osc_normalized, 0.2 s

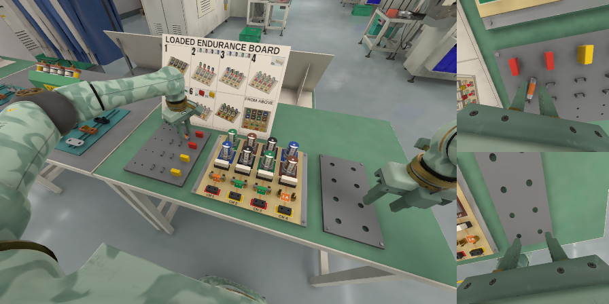R 418 -284 103, 0 0 -100, 0 -100 0, 49. L 562 329 40, 0 0 -100, -92 39 0, 24. Base. Head 17 50. Camera 146 23 495, 62 19 -76, 29 -96 0

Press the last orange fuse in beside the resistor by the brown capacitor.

[0.000, 0.000, 0.000, 0.000, 0.000, 0.000, 0.11, 0.000, 0.000, 0.000, 0.000, 0.000, 0.000, 0.57, 0.000, 0.000, 0.000, 0.000, 0.000]
